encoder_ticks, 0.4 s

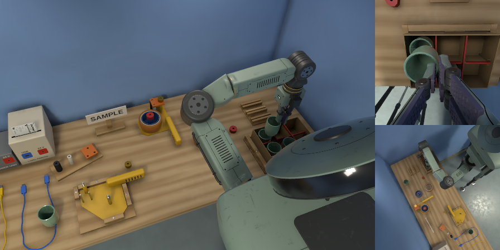R joints -20 113 75 107 63 97 -91, 563 -275 169, -1 1 -100, -1 -100 -1, 4. Torso joints 590. Base. Camera -33 351 1031, 60 -25 -76, -36 -93 3
1820,3334,2899,3269,2764,3150,1009,4,590,0,0,2048

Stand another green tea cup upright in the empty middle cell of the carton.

1922,3344,2947,3181,2782,3140,1008,0,590,0,0,2048
